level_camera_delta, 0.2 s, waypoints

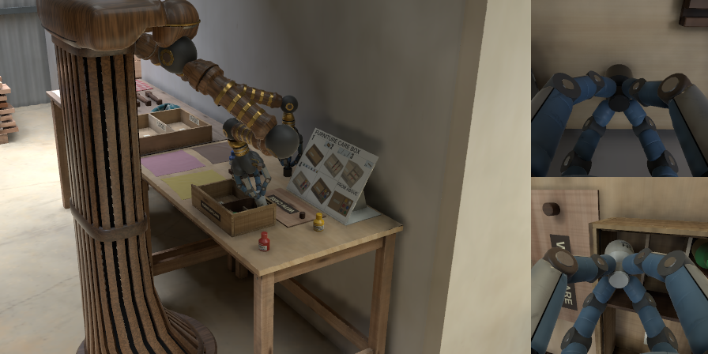R -21 1060 2367, 32 95 4, -93 31 22, 19, tips 0 -19 178, 18 0 179, 0 19 178, -20 0 179. L 113 1129 2864, 0 100 0, -98 0 21, 19, tips 0 17 179, 19 0 178, 0 -21 179, -20 0 178. Base. Camera 2045, 0 39 92, 100 -1 0

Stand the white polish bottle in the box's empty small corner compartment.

R500512500500500500485t500510494i483500490m499484492r518500490 L500500500500500500485t500488494i484498492m499519489r517501491 B500500500
